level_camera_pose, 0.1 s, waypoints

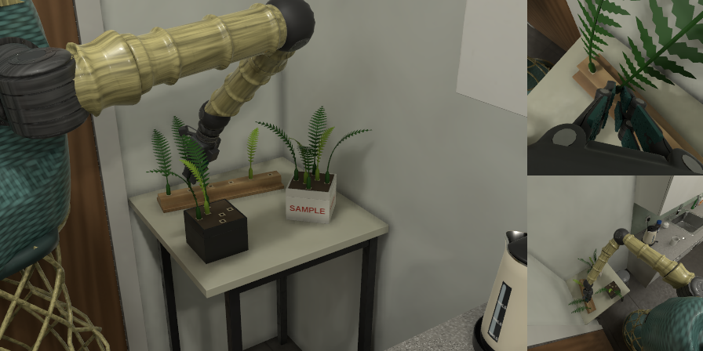R -231 796 1658, -36 90 25, 62 3 78, 11. Base. Camera 893, -1 44 90, 100 3 0
R442699664464590525562503578011 B500500500

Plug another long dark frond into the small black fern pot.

R445697662460587530565503576000
